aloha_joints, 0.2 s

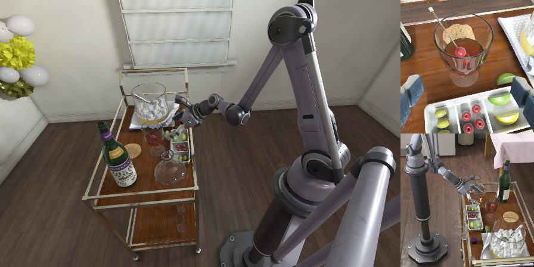R joints 9 35 162 39 53 126, 524 39 876, 67 41 -62, 52 -85 0, 106. Camera 52 416 1392, 46 -57 -68, -77 -63 0
[0.155, 0.609, 2.819, 0.685, 0.929, 2.202, 1.00]

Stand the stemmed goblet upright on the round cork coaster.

[0.137, 0.642, 2.819, 0.679, 0.923, 2.211, 1.00]
